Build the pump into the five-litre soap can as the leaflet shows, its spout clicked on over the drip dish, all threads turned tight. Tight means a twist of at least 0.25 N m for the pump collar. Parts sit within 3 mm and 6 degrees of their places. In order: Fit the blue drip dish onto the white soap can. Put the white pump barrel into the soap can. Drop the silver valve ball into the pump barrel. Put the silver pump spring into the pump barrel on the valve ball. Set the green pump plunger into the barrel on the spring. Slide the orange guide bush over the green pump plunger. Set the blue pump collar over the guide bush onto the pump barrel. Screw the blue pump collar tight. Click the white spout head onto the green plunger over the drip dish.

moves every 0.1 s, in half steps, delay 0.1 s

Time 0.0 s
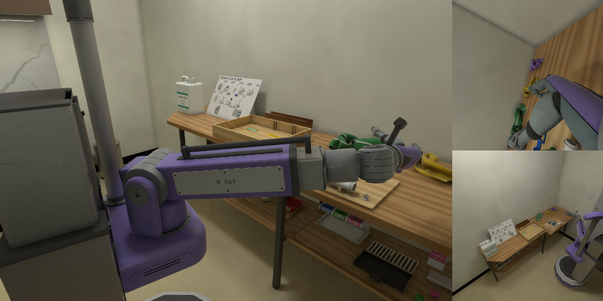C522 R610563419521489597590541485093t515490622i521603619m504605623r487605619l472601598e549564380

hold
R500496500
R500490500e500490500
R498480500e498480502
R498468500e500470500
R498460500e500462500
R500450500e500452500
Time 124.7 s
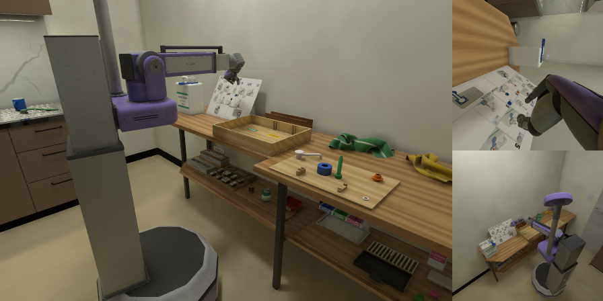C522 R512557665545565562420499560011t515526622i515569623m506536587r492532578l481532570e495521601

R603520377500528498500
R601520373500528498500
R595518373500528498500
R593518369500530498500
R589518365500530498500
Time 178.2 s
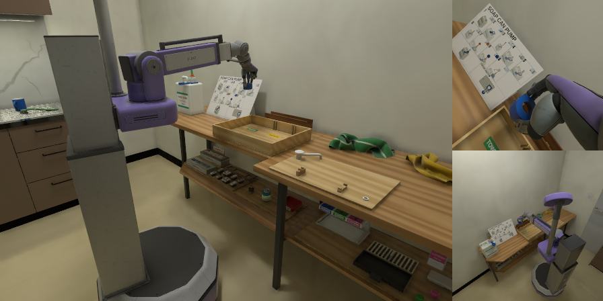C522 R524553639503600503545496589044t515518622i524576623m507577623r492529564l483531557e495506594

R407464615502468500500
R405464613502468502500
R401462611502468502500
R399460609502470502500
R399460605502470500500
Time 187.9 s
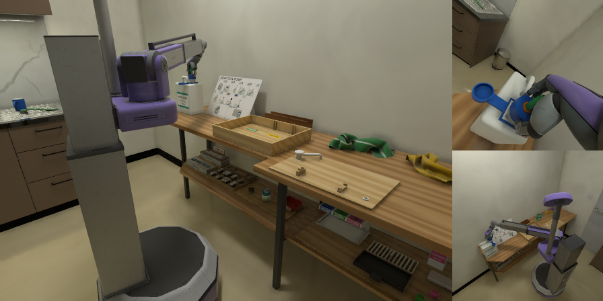C522 R434549733500600500438500578049t515514623i524579623m506578623r492531579l482532570e450501688

Rt502518496i499493499m500490497r500500497l500500499
Rt503535490i499484498m499482494r500499496l501499496
Rt505543483i498477496m499475491r500499496
R500496496500512500500r500499496l502499496
R500496496500534500500t505543482i497476495m499474491r500499496l501499496
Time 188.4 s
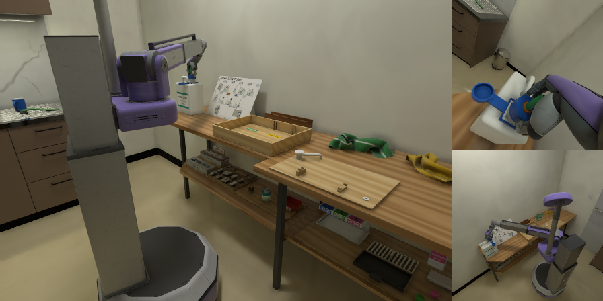C522 R435549733500600500438500578044t515517622i524576623m506576623r492531576l483532567e450501688

R500498496500560500500t504541483i498477495m499475491r500499496
R500498496500582500500t503535488i498481497m500479494r500499496l501499496
R500498496500596498500t502526492i498486498m501484495r500499496l501500496
R500498496500602498500t502518496i498490499m501487497r500499496l501500496
R498498496502602498500t501513497i498492499m500490497r500499496
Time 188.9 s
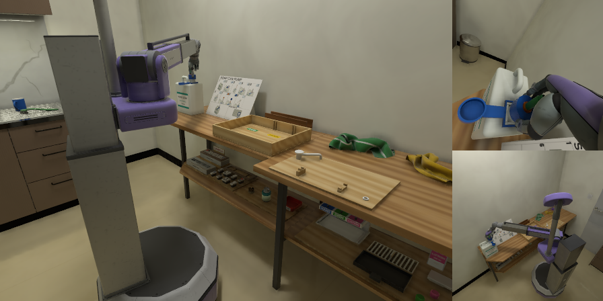C522 R435549733500600499485501599044t515518622i524577623m506577623r492529570l484530561e439501681

R498498496502604500500t501509498i499494499m500491498r500499496l500500498
R498498496500604500500t501507499i499495500m500492499r500500496
R500498496500602498500t502514497i499490499m499487497r500501498l500501501
R498496496500592498500t503527493i498483498m499481495l500501502
R498496496500578498500t504541484i498476495m499474491r500501499
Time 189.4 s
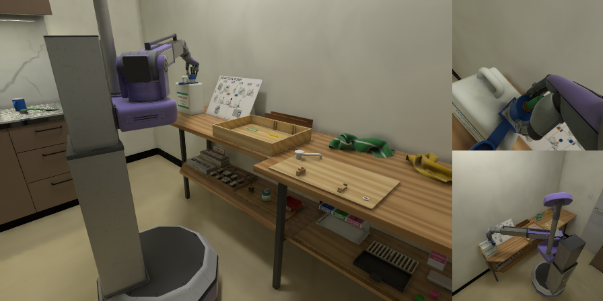C522 R435549733499600500566500575045t515517622i524578623m507577623r492528566l483531557e419501684

R498496496498556498500t504542483i498476495m499474490r500500497l500500501
R498496496498530498500t504540484i497478495m499476491l501500500
Rt504536487i497480496m499478492l501500499
Rt503529491i497484497m500482494
Rt501521495i498488499m501486496
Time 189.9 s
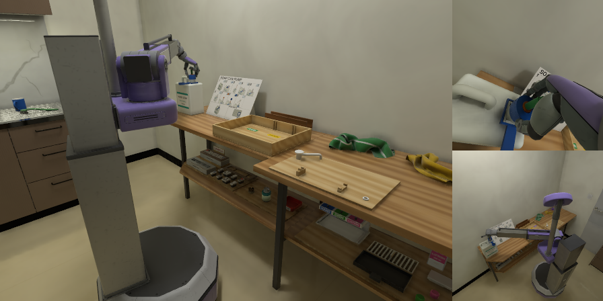C522 R435549733500600500590499543043t515518622i524577623m505576623r492529565l483531557e412501692

Rt500513497i499492499m501491497
Rt500505499i500497500m500497499r500500499
Rt499500500i500499500m499500500r500500501
Ri500499500m499500500
Rt500499500i500500499m499500500
Ri500501500r500500499
Rt500497500i500502500m500502500r500500499
R500498498t500494499i500506500m501506499r500500503l500499503
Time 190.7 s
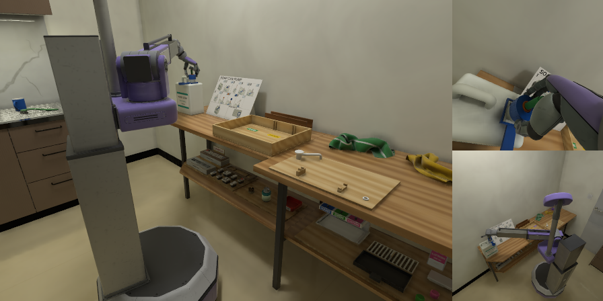C522 R434549732501600500590500543049t516515622i524580623m505579624r493529565l484531557e411501692

Rt500495500i499506500m501507499r499501505l499500505
Rt500498500i499504500m501503499r499501505l499501510
R500498498500496500500i499500500
R500498498500476500500i500498500m500499500r500501503
R502498498500454502500i500498500r500501503
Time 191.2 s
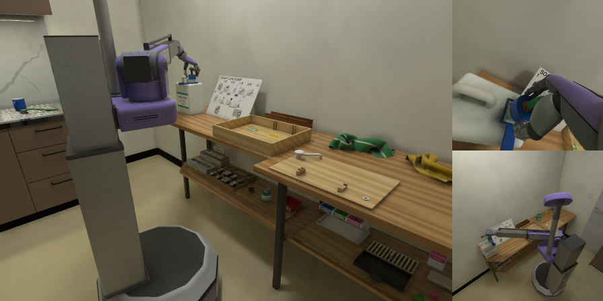C522 R434549732501600500589500545059t516511622i523585623m506584622r492530572l482531566e411501692

R502498498500428502500r499501503l500501502
R502498498500410500500i500499500r499501503l500501502
R500496498502400500500r500501503l500501502
R502496498502400502500
R502496498502400502500r500500501
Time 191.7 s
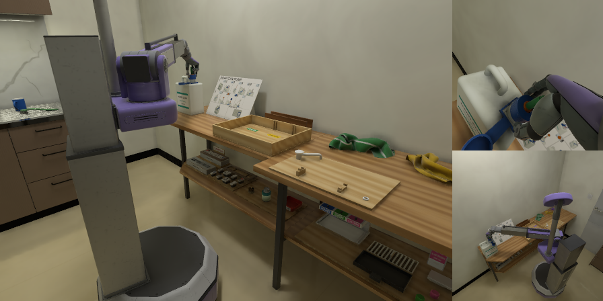C522 R434549733501600499541501591058t516511622i524584623m506584623r491531577l482533569e423501682

R502496498502398502500l501500502
R502496498502398502500
R502496498500400502500l500500501
R500498498500412502500l500500501
R500496500500430502500t499501500i500497500m500499500
